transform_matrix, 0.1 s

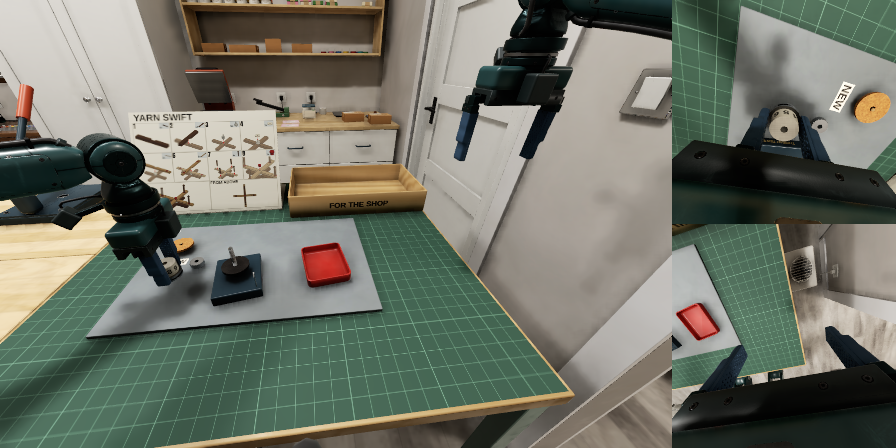R 502 -316 259, 1 0 -100, 0 -100 0, 110. L 483 267 64, 0 0 -100, 100 7 0, 41. Base. Camera 118 -9 381, 83 -8 -54, -10 -99 0
right matrix: 1.000 -0.001 0.009 0.502 -0.001 -1.000 0.002 -0.316 0.009 -0.002 -1.000 0.259; gripper: 0.110
left matrix: -0.071 0.997 0.001 0.483 0.997 0.071 -0.002 0.267 -0.002 0.000 -1.000 0.064; gripper: 0.041
base: 0.000 0.000 0.000

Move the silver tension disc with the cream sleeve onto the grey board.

right matrix: 1.000 -0.001 0.009 0.501 -0.001 -1.000 0.002 -0.317 0.009 -0.002 -1.000 0.259
left matrix: -0.080 0.997 0.001 0.483 0.997 0.080 -0.002 0.267 -0.002 0.000 -1.000 0.037; gripper: 0.031
